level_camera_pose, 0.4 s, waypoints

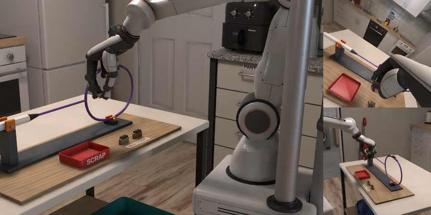R -182 387 1435, -5 100 -6, -80 -1 59, 8, tips 21 52 176, 34 80 179, 9 81 178, -14 60 79, -31 60 72. Base. Camera 585, 0 29 96, 100 -1 0
R455597609495600494420499559008t500500500i500500500m500500500r500500500l500500500 B500500500

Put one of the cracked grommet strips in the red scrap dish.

R440621582499600500420499560000t502517495i498490497m499493497l501500500
